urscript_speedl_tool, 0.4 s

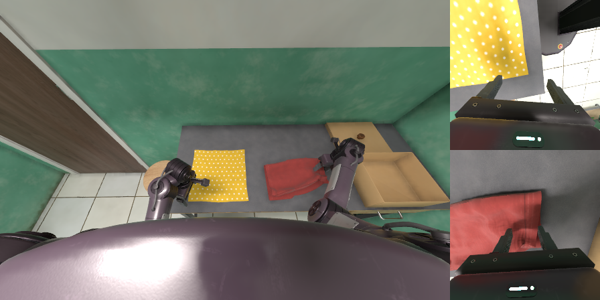R 511 731 335, -5 100 0, 100 5 0, 54. L -159 668 191, -2 100 -7, -25 -7 -96, 96. Base. Head 0 58. Camera 772, 0 85 53, 100 0 0

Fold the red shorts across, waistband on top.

speedl(in_tool([-0.004, 0.003, 0.051, 0.00, 0.00, 0.00]), a=5) # right
rq_move(130) # right
speedl(in_tool([0.000, 0.000, 0.000, 0.00, 0.00, 0.00]), a=5) # left
rq_move(32) # left
set_base([0.000, 0.000, 0.000])
set_head([0.00, 0.00])
